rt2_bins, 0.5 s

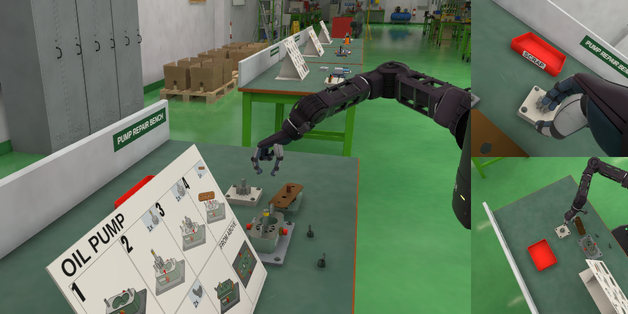R 539 -224 943, 6 19 -98, 100 -3 5, 24, tips 13 21 104, 20 58 105, 5 57 105, -8 34 56, -18 33 50. Base. Camera 353 841 1375, 23 -91 -34, -97 -25 1

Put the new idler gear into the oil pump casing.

0 175 123 132 94 139 129 180 128 128 128 128 128 128 128 128 128 128 128 128 128 128 128 128 128 128
